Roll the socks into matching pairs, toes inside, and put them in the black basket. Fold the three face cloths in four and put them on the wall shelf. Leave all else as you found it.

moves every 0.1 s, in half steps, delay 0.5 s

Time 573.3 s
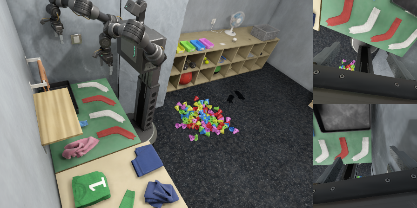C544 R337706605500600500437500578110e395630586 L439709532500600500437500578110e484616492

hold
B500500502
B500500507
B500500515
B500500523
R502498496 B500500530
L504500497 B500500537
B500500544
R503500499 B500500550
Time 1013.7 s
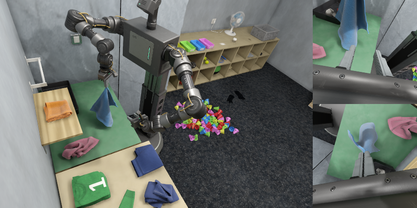C544 R444727511501600500461500408001e395635541 L491760478444542571579500561043e577683436

R500470500500516500500e511458514
R500470500500516500500e509466513
R500472500500514500500e506474511
R499476502500512500500
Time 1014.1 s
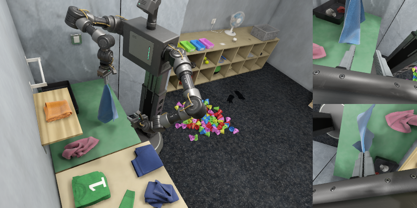C544 R444721511500600500452500412001e396631542 L491760478444542571579500561043e577683436

R499480502500510500500
R500484500500508500500
R500488500
R500492500500504500500
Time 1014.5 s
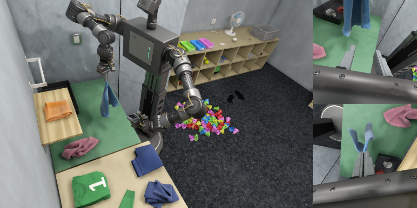C544 R444714511500600500441500419001e398623545 L491760478444542571579500561043e577683436

hold
hold
hold
hold
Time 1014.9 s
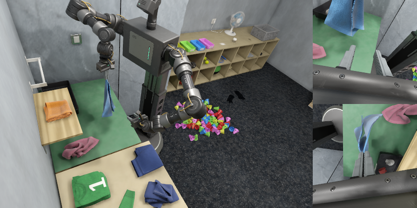C544 R444711511500600500436500423001e398620546 L491760478444542571579500561043e577683436

hold
hold
hold
hold
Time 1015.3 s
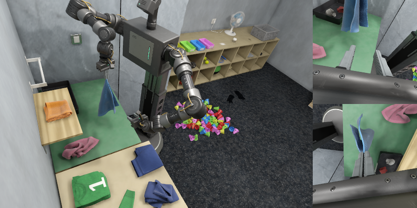C544 R444710511500600500435500424001e398619547 L491760478444542571579500561043e577683436

hold
hold
hold
hold
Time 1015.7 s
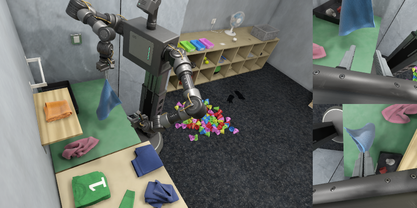C544 R444710511500600500436500424001e398619547 L491760478444542571579500561043e577683436

hold
hold
hold
hold
